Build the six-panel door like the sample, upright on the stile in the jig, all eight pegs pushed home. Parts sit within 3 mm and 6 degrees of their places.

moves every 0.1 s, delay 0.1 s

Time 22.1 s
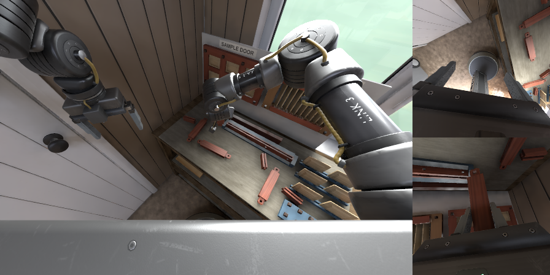C555 R520627380516570570403500523040e555539329 L434585314500600500596500528110e379498292 E500554

R502500500 B500500461
R504500500500500500500 L503500501 B500500447
B500500437
R502500500 B500500431
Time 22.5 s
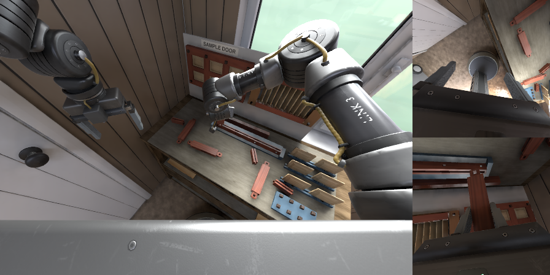C555 R521627380517570570403500523040e555539329 L435585315500600500596500528110e379499292 E500554

L501499500 B500500428
B500500430
B500500437
L500500499 B500500445
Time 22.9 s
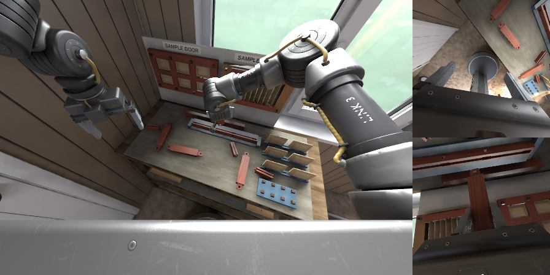C555 R521628380516570570403500523040e554539329 L435585315500600500596500528110e379498292 E500554

B500500456
B500500471
R498499499 L498500498 B500500487
R497499499 L497500498
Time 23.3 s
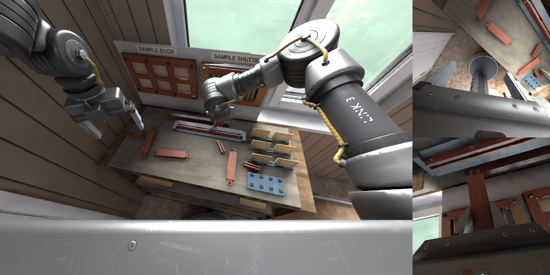C555 R520628380516570570403500523040e554539329 L435585315500600500596500528110e378498291 E500554

hold
hold
hold
hold
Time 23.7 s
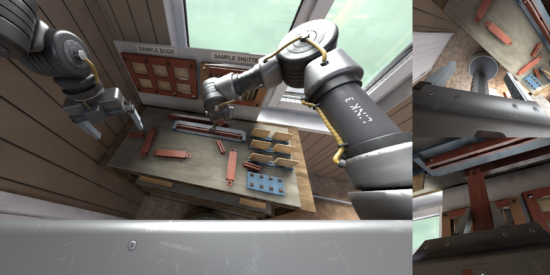C555 R520627380517570570403500523040e554539329 L434585314500600500596500528110e379499292 E500554

hold
R500500500
hold
hold
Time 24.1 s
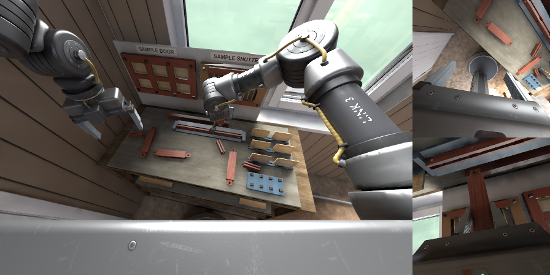C555 R520628380517570570403500523040e554539329 L434585314500600500596500528110e379499292 E500554

hold
R499509499
R498518499500499500500
R497523499
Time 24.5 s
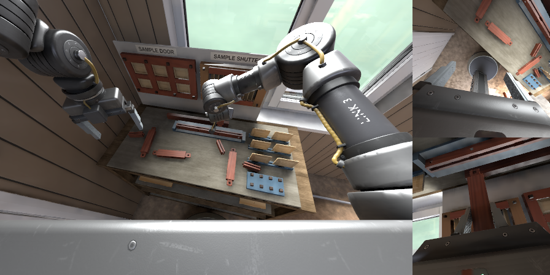C555 R520631380516570570403500523040e553542329 L434585314500600500596500528110e378499292 E500554

R498521500501499500500
R499514499
hold
hold
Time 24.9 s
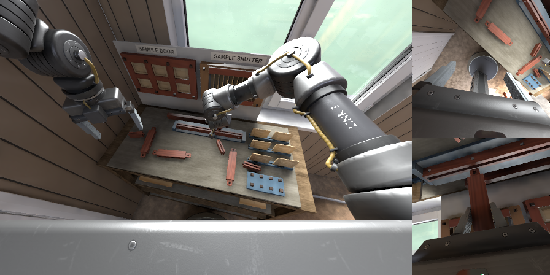C555 R519637380516569570402500522040e552546329 L434585314500600500596500528110e378499292 E500554

hold
hold
hold
R500501500501500500500
R499503499502500500500
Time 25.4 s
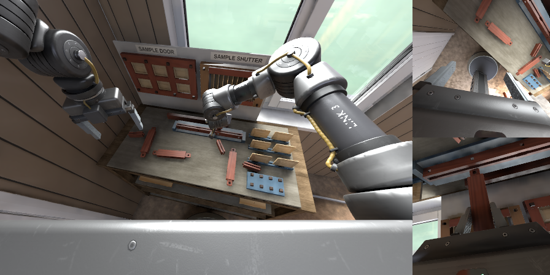C555 R519637380516569571402500522040e552546329 L434585314500600500596500528110e378499292 E500554

R499507499
R500509500
R501513500
R500516499
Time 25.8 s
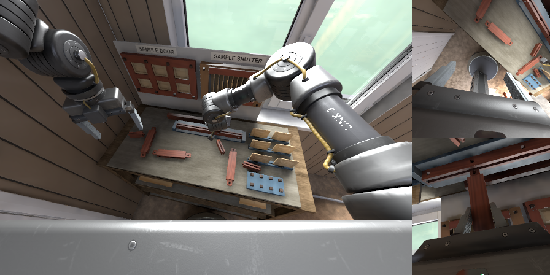C555 R519640380516568572402500522040e551549330 L434585314500600500596500528110e379499292 E500554

R500519499
R500525500
R500523501
hold
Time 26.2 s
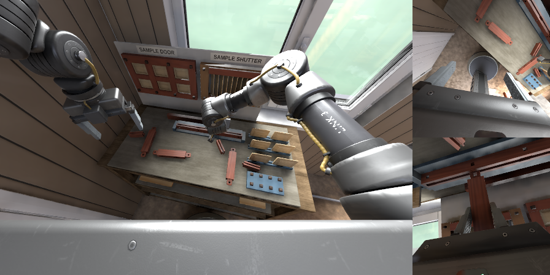C555 R519644380516566574403499522040e550553331 L434585315500600501596500528110e378499293 E500554

hold
R500512500497500500500
hold
hold
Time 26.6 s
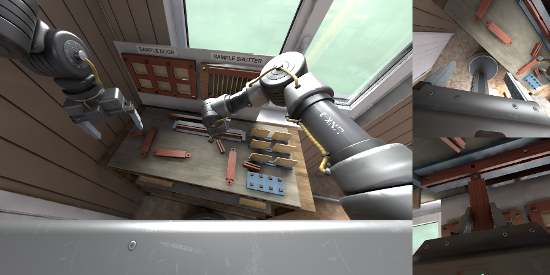C555 R519644380516566574403499522040e550553331 L434585315500600501596500528110e378499293 E500554

R500501501
R500491501
R500482501
R500478499
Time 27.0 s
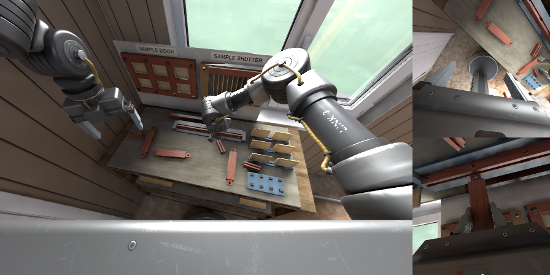C555 R519642379516568572402500522040e550551329 L434585314500600500596500528110e378498291 E500554

R501485498
hold
R500500501
hold
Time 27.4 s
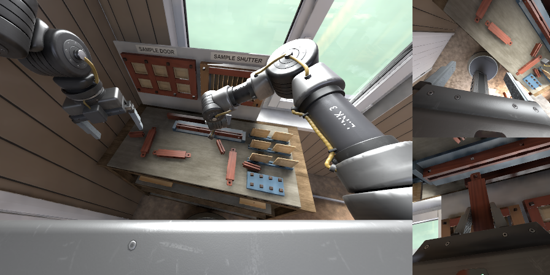C555 R519637379516568572403500522040e552547330 L434585315500600500596500528110e378499292 E500554

hold
hold
hold
R500499499
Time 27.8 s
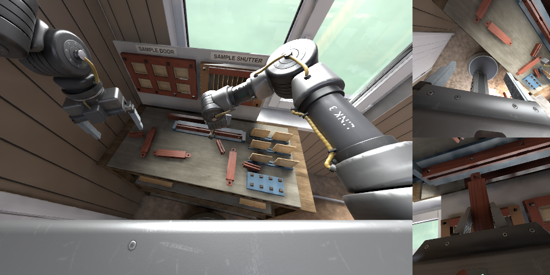C555 R519637379516568572403500522040e551547330 L434585314500600500596500528110e378499292 E500554

hold
hold
hold
hold
R500500499501500500500
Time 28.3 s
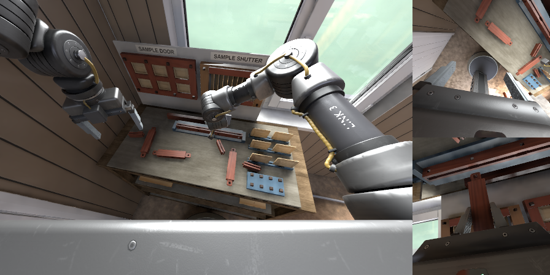C555 R519637379516568572402500522040e551547329 L434585314500600500596500528110e378499292 E500554

R500501499502500500500
R500501499502500500500
hold
R500504500
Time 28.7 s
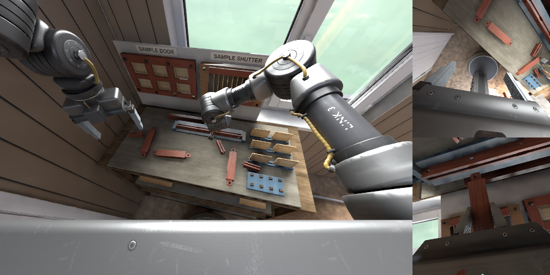C555 R519638379516566573402499522040e551547329 L434585314500600500596500528110e378499292 E500554

R500509500
R500513500
R500515499
R500515500
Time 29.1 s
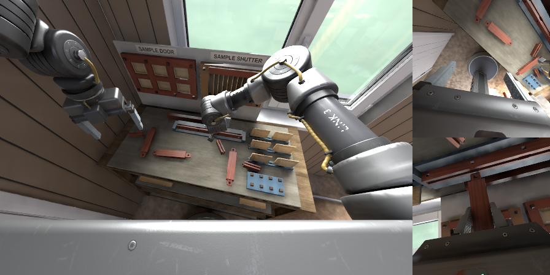C555 R519642379516566573403500522040e550550329 L434585314500600500596500528110e378499292 E500554

R500514499
R500509499
hold
hold
